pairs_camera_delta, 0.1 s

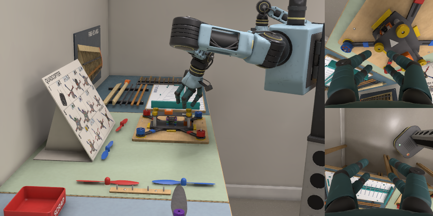R 473 -266 2040, -2 97 26, 21 26 -94, 42, tips 19 -29 131, 19 29 131, -19 29 131, -19 -29 131. L 94 -23 1678, -27 83 48, -71 17 -68, 30, tips 19 23 131, 19 -23 131, -19 -23 131, -19 23 131. Base. Camera 509, 2 -97 -26

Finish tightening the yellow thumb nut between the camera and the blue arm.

R: position x=+0 y=+0 z=+0 thumb thumb_x=+0 thumb_y=-1 thumb_z=+1 index index_x=+0 index_y=+0 index_z=+0 middle middle_x=+0 middle_y=+0 middle_z=+0 ring ring_x=+0 ring_y=+0 ring_z=+0 | L: position x=+0 y=+4 z=+0 rotation rx=-0.1 ry=+0.0 rz=+0.0 grip=+1 index index_x=+0 index_y=+0 index_z=+0 ring ring_x=+0 ring_y=-1 ring_z=+0 | base forward=+0 left=+0 turn_left=+0.0
